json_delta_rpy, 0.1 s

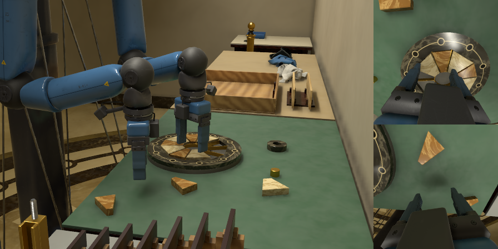R 336 -183 58, 0 1 -100, 43 -90 -1, 75. L 387 22 56, 0 0 -100, -90 44 0, 75. Base. Camera 807 -1057 487, -36 88 -31, 93 38 1

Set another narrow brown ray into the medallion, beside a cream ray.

{"right": {"position": {"x": -3.1, "y": -20.7, "z": -0.9}, "rotation": {"roll": -0.1, "pitch": 0.4, "yaw": 1.7}}, "left": {"position": {"x": 6.0, "y": -22.6, "z": 0.5}}}
